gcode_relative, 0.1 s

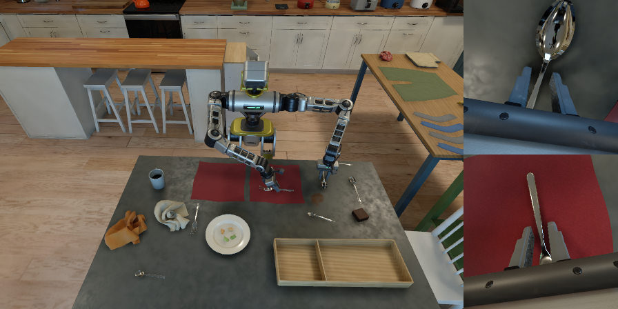R 429 156 20, 0 50 -87, 100 1 1, 22. L 323 431 15, 0 0 -100, -9 -100 0, 28. Base. Camera 1450 -19 1210, -73 -6 -68, -7 100 -1

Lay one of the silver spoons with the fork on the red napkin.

T2 G91 G1 X0.0 Y0.0 Z0.0 A0.0 B0.0 C0.0 S25.0
